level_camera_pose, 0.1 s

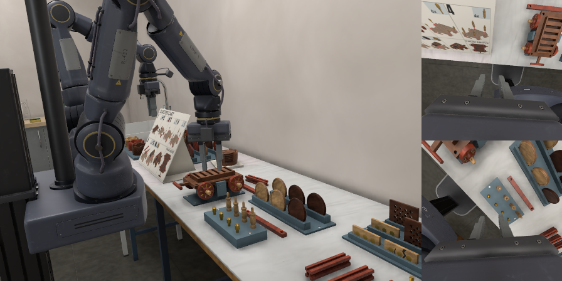R -17 258 915, 0 100 0, 99 0 -17, 30. L -238 147 1338, 0 100 0, 42 0 -91, 30. Base. Camera 440, -2 20 98, 100 8 0
R496564479500600500599500483030 L441537585500600500542500409030 B500500500

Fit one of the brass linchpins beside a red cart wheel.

R496570482500600500600500501030
